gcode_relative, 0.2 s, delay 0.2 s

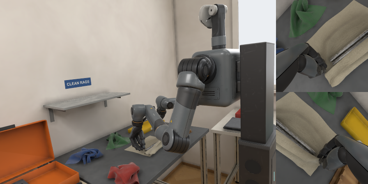R 447 -46 43, -48 -7 -87, 86 13 -49, 0, tips 15 46 120, 24 56 124, 6 57 125, -13 51 121. L 429 179 41, -48 -2 -88, -88 -2 48, 0, tips 15 -43 123, 24 -52 124, 6 -52 125, -13 -51 121. Base. Camera -297 927 502, 69 -71 -13, -72 -69 -8

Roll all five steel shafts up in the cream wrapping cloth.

T2 G91 G1 X0.0 Y0.0 Z0.0 A0.0 B0.0 C0.0 S0.2
